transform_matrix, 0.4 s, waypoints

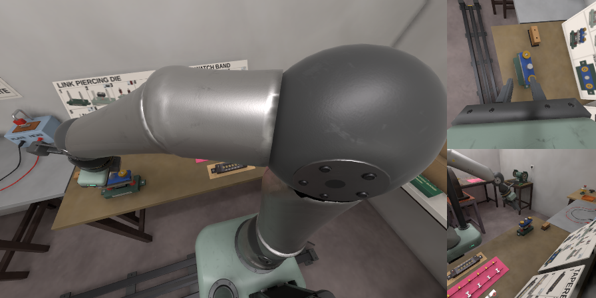R 295 430 190, 26 43 -87, 97 -11 23, 35. Base. Camera 6 133 585, 60 -14 -79, -23 -97 0
matrix: -0.003 0.967 0.256 0.295 0.898 -0.110 0.426 0.430 0.440 0.231 -0.868 0.190; gripper: 0.035
base: 0.000 0.000 0.000

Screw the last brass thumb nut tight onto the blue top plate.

done
